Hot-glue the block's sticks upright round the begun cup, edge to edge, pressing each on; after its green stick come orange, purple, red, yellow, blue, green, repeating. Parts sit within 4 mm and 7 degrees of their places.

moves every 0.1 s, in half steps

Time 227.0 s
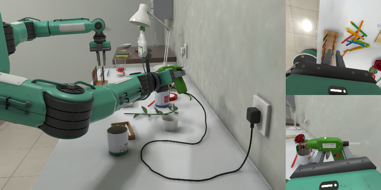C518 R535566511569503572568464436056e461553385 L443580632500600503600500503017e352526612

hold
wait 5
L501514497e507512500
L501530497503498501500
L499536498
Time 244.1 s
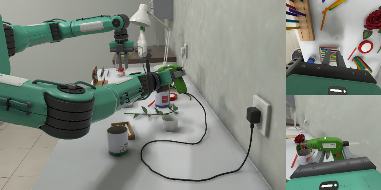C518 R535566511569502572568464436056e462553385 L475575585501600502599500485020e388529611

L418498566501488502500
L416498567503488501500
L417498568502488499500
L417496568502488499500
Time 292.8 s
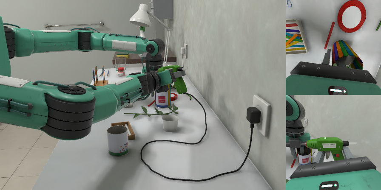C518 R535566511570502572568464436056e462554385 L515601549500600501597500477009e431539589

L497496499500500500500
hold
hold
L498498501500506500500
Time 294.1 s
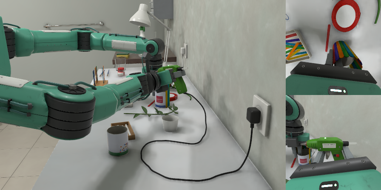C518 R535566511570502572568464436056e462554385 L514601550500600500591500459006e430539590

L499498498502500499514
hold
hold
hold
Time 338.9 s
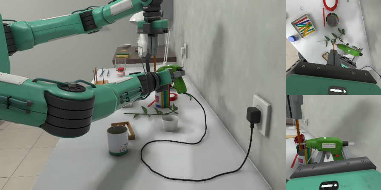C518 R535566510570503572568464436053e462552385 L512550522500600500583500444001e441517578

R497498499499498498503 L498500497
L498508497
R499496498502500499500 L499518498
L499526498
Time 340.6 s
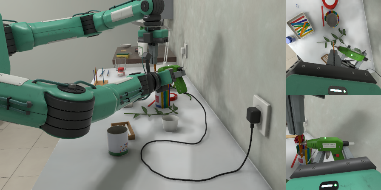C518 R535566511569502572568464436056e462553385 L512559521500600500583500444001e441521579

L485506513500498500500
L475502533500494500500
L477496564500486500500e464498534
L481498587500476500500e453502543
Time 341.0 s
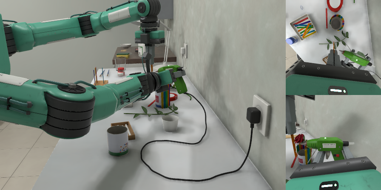C518 R535566511569502572568464436056e462553385 L509560527500600500585500447001e436521585

L486516591498470501500e456512539
L489544580498468501500e462518531
L495572547500470500500
L503584512500474500500
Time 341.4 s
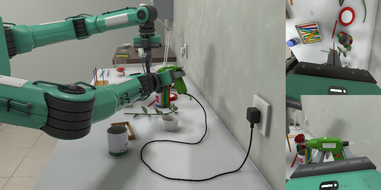C518 R535567511569503572568464436056e462554385 L507569546500600499595500469001e427525593

R498492497 L510578497501484502500
L514566496
L514546496502498499500
L511532496
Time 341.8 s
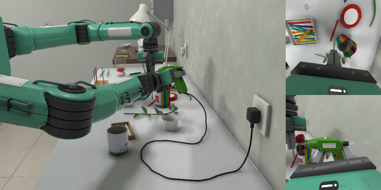C518 R535566510569502572568464436056e462553385 L510584546499600499597501477001e429531591

L505514497499500498500
hold
hold
hold
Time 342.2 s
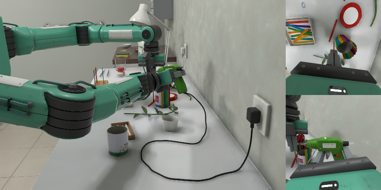C518 R535566511569502572568464436056e462553385 L511586546500600499597500477001e429532591

hold
L502498499500516500500e508492493
L507498500500528500500
L507498500500522500500
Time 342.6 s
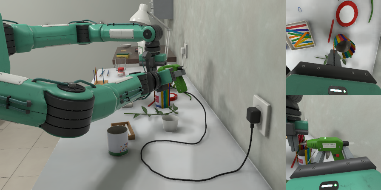C518 R535566510569502572568463436056e462553385 L512586546499600499594500465001e430531591

L504502500500512500500
L502502499500508500500
L498506501502510499500
L498506504
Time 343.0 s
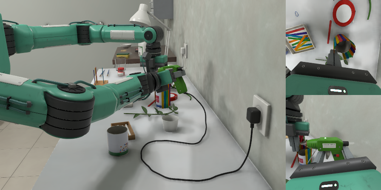C518 R535566511569502572568464436056e462553385 L513588546499600499591500458001e430531590

L499506503500502500500
L501506502500496500500
L500506500500490500500
L499506498500484500500
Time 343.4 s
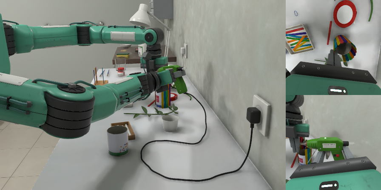C518 R535566511569502572568464436056e462553385 L513590547499600499593500463001e430532590

L501504497500482500500
L502502499500482500500
L501498497500484500500
L499498498
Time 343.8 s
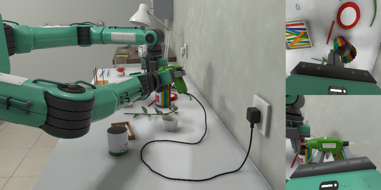C518 R535566511569502572568464436056e462553385 L514590547499600498596501474001e431533590

L499498498502498499529
hold
hold
hold
L497498499
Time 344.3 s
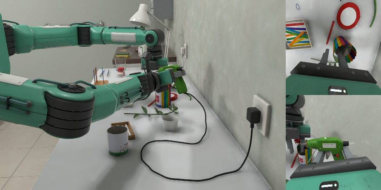C518 R535566511569502572568464436056e462553385 L514590547499600499597500475030e431533590

L500504504502498499500
L502514508502496499500
L502532508502496499500
L502544503
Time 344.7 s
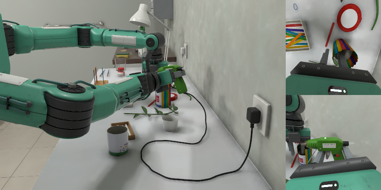C518 R535566510569502572568464436056e462553385 L515596549500600500597500477030e431534590

L500538500
L499524498e502508496
L497510499e507498496
Le505496497
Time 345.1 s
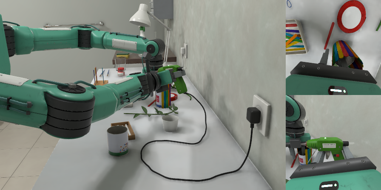C518 R535566511569502572568464436056e462553385 L515601549500600500597500477030e431536589

hold
hold
L499498498500498500477
hold
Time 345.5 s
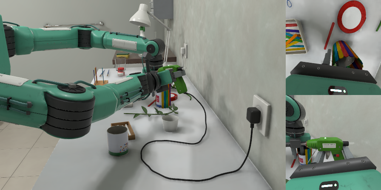C518 R535566510569502572568464436056e462553385 L515601549500600500597500478008e431536589

hold
L496496498
L496496498500502500500
L498496501500508500500
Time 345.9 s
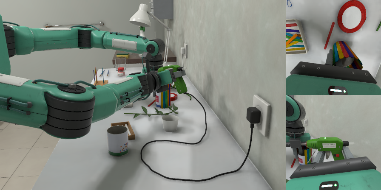C518 R535566511569502572568464436056e462553385 L515601549500600500597500476006e431536589

L498496501502514499500
L497498502502516499500
L497498502500518500500
L498496504500518500500
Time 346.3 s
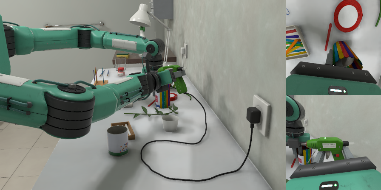C518 R535566511569502572568464436056e462553385 L515601550500600500594500466006e431536590

L497496502500516500500
hold
hold
L499498498
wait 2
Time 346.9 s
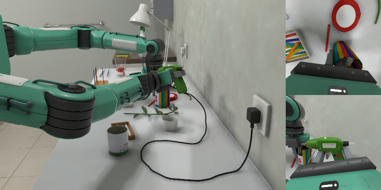C518 R535566511569502572568464436056e462553385 L515601550500600500591500459006e430536590

L497496499499502498514
hold
L499496498500500500500
hold
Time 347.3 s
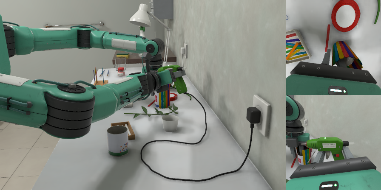C518 R535566511569502572568464436056e462553385 L515601550500600500591500459020e430536590

L498496497
L496484498
L497466499
L497440499
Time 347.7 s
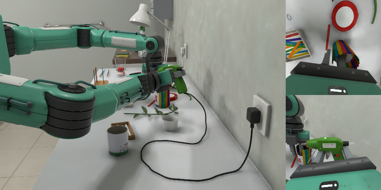C518 R535566511569502572568464436056e462553385 L515596550500600500591500459020e430535590

L497416499
L497400499502494499500
L490400503502490499500e500462500
L463426524502488499500
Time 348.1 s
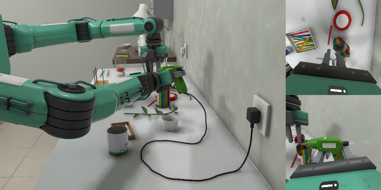C518 R535566510569502572568464436056e462553385 L513576551501600501593499463020e429528591

L433458548503488501497
L416484562501488502500
L414494563500488500500
L413498562502488499500
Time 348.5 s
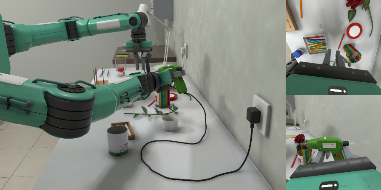C518 R535566511569502572568463436056e462553385 L496573565501600502596499472017e413527602

L413498562503490501500
L413498562501490502500
L413498562501488502500
L411498563501488502500
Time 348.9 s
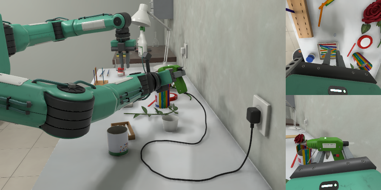C518 R535566511569502572568464436056e462553385 L477573579501600503598500480017e392528610

L411498563503488501500
L412496564503488501500
L414496563500490500500
L413498562500490500500
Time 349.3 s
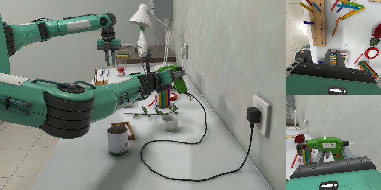C518 R535566511569502572568464436056e462553385 L459573594501600504599500488017e370528613

L411498563503488501500e409506499
Re500502504 L413498562503488501500e413512493
L415500561503490501500
L425512555502490499500
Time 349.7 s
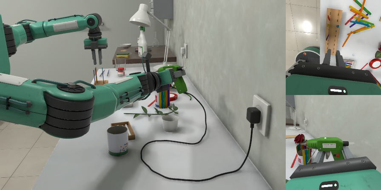C518 R535566511569502572568464436056e462553385 L440574608501600505600500497017e350529612

L441526541500490500500
L466530522501492502500
L488528507501494502500
L499516498
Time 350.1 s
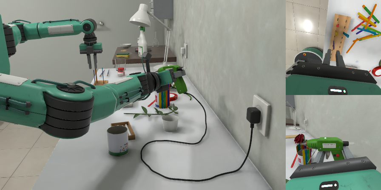C518 R535566510569502572568464436056e462553385 L435580613500600505600500502017e341529610

hold
hold
hold
hold
L499512498502500499500
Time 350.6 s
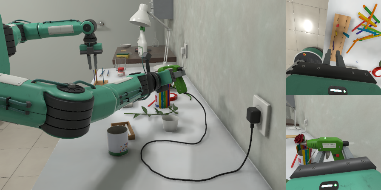C518 R535566511569502572568464436056e462553385 L435581612500600506600500502017e341529610

L499528498
L497536499
L497532499e504504502
L499518498e504504502
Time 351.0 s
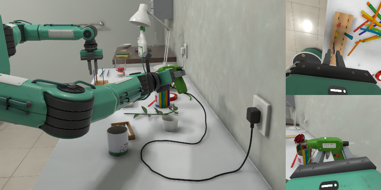C518 R535566511569502572568464436056e462553385 L434588613500600506600500503017e341529610

L499504498e506502503
Le503500501
L498498497502500499483
hold
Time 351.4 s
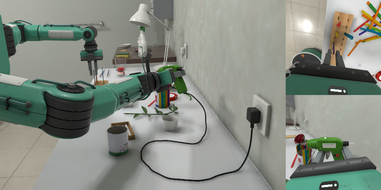C518 R535566511569502572568464436056e462553385 L435589612500600506600500503016e341529610

L497496499500500500500
L497496499
hold
L498492501496500500500
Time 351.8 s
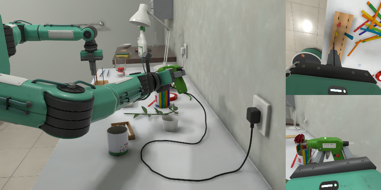C518 R535566510569502572568464436056e462553385 L435589613500600506600500502001e341529610

L498484504493500500500
L498464501495500499500
L499440498
L498414497
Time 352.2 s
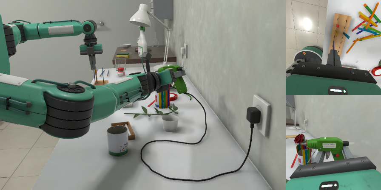C518 R535566511569502572568464436056e462553385 L435579613500600502600500502001e341529610

L498398497500504500500e518506503
L498390497500508500500e525508507
L502392492500512500500e536500510
L522416466500516500500e553496511
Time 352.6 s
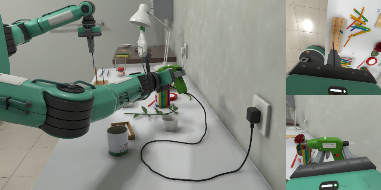C518 R535566511569502572568464436056e462553385 L435559613501600502600499497001e345530611

L546446439498516501500e572494514
L563470422501516502500
L568486414500516500500
L568494414500514500500
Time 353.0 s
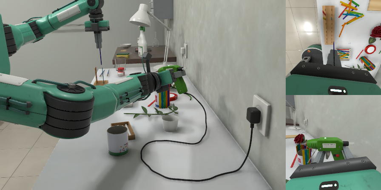C518 R535566510569502572568464436056e462553385 L447551597500600502599500485001e361528613

L567494415500514500500
L567494413498514501500
L569494412497514499500
L568494414499514498500
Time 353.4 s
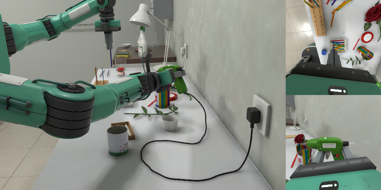C518 R535566511569502572568464436056e462553385 L464550576500600501596500473001e381526612

L567492415499514498500
L567492415500514500500e598484474
L568494414500514500500e599486468
L568492414499514498500e598490462
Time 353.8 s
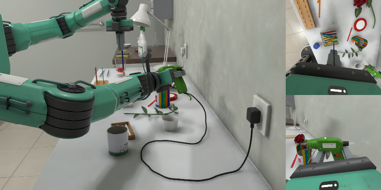C518 R535566510569502572568464436056e462553385 L480549558500600501593500463001e403523606

L566494414499514498500e593492458
L567492415500514500500e594488451
L568492414500516500500
L567494413499516498500
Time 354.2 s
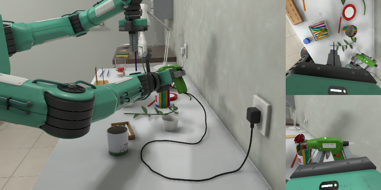C518 R535566510569502572568464436056e462553385 L495548539500600501588501452001e423521595

L565494416499514498500e578480439
L559494429499512498500e561472446
L549494444499510498500e549478453
L538496462499506498500
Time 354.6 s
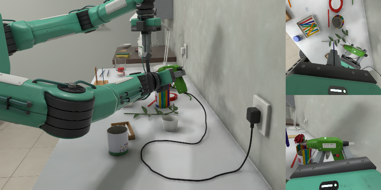C518 R535566510569502572568464436056e462553385 L507548525500600500584500445001e436516584

L525498476500504500500
L514498488
hold
hold
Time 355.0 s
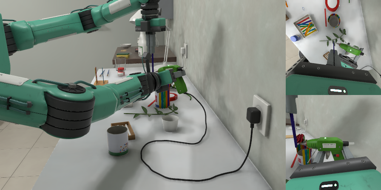C518 R535566511569502572568464436056e462553385 L510548523500600500583500444001e440516580

hold
hold
L505502493501500497500
L510506490
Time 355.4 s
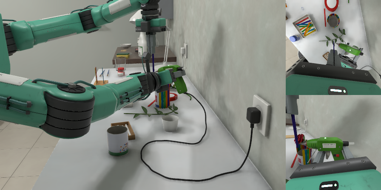C518 R535566511569502572568464436056e462553385 L511548522501600500583499444001e440516580

L508508491
L504508495
hold
hold
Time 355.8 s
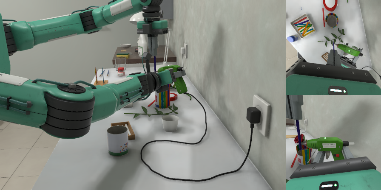C518 R535566510569502572568464436056e462553385 L512550521501600500583499444001e441517579

R497496499500500500490
hold
hold
hold
R496496498500500500503 L498500497
